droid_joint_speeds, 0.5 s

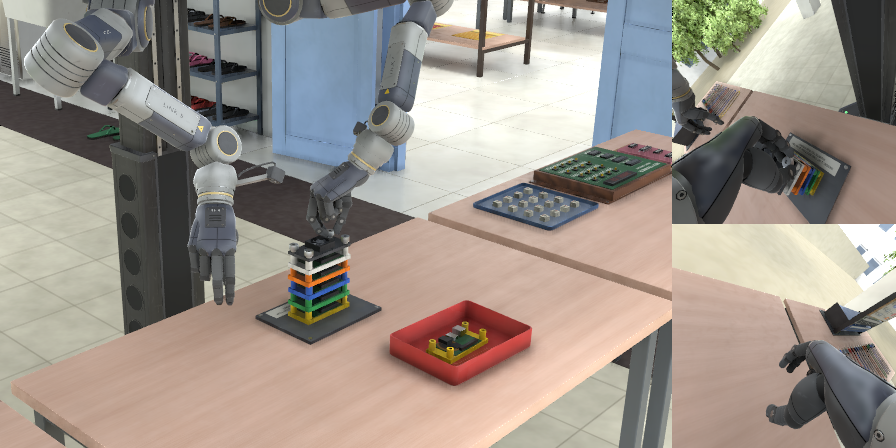R joints 48 87 -131 109 35 -72 129, 437 -279 968, 0 0 -100, 73 -68 0, 57, tips 15 11 124, 24 83 125, 7 83 125, -10 40 66, -22 39 59. L joints 21 94 -138 88 -22 36 74, 364 48 962, 0 -1 -100, 50 87 -1, 9, tips 16 -33 124, 23 -56 125, 6 -58 125, -10 -42 57, -22 -41 51. Torso joints 734. Base. Camera 1613 -1261 1686, -64 68 -37, 72 69 1

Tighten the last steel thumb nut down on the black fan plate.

[0.00, 0.01, 0.01, 0.01, 0.01, 0.00, 0.00, 0.40, 0.000, 0.000, 0.000, 0.000, 0.000, 0.000, 0.000, 0.000, 0.000, 0.000, 0.000, 0.000, 0.000, 0.000, 0.000, -0.56, -0.22, 0.31, -0.61, -0.78, 1.34, -1.03, 1.00, 0.000, 0.000, 0.000, 0.000, 0.000, 0.000, 0.000, 0.002, -0.002, 0.000, 0.000, 0.000, -0.001, -0.003, -0.002, -0.004, 0.000, 0.000, 0.000]
